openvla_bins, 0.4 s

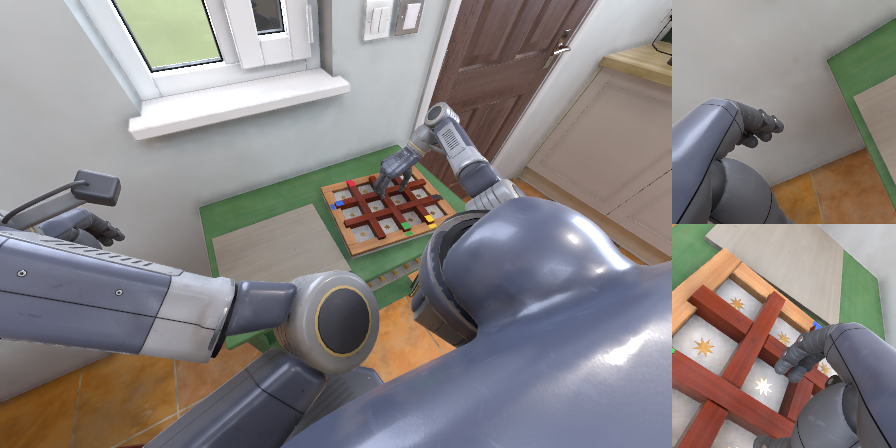R 177 -105 749, -2 63 78, -93 27 -24, 56, tips 15 12 124, 24 82 125, 7 83 126, -10 40 66, -21 39 59. L -324 58 346, 0 62 79, 58 64 -50, 96, tips 15 12 123, 21 -106 124, 4 -106 125, -13 -107 122, -28 -104 102. Base. Camera 1370, 0 -61 -79

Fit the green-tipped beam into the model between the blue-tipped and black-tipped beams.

140 123 78 128 127 129 154 128 128 128 128 128 128 128 128 128 128 128 128 128 128 128 128 128 128 128 128 128 255 128 128 128 128 128 128 128 128 128 128 128 128 128 128 128 128 128 128
